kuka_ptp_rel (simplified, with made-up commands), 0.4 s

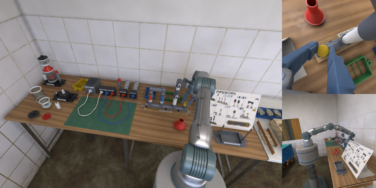R joints 29 70 51 14 82 27, 623 -261 106, -22 40 -89, 88 48 0, 32. Torso joints 314. Base. Camera -190 292 1031, 72 -16 -68, -20 -98 1

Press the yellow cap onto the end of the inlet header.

PTP_REL {A1 0.06, A2 1.62, A3 -0.20, A4 0.49, A5 -1.48, A6 -0.73}
GRIP(0.6)
